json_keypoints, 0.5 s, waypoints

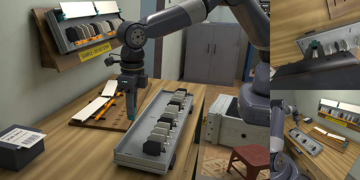R 502 427 145, -1 -1 -100, 1 -100 1, 17. Base. Camera 265 1096 467, 30 -89 -34, -94 -33 2
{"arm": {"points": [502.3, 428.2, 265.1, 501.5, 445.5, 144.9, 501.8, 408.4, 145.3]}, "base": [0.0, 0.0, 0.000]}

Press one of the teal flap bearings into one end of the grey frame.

{"arm": {"points": [484.0, 504.9, 209.4, 483.7, 514.4, 89.4, 483.6, 493.9, 89.5]}, "base": [-0.1, 0.0, 0.000]}
